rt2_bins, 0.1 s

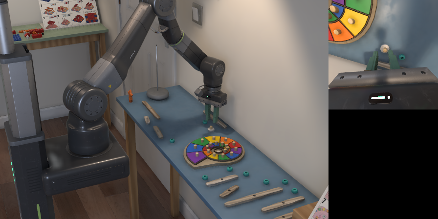R 600 78 59, -1 -1 -100, -45 89 0, 26. Base. Camera -278 -1510 981, 35 83 -44, 92 -39 -2

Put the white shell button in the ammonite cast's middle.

0 128 128 127 128 128 128 195 128 128 128
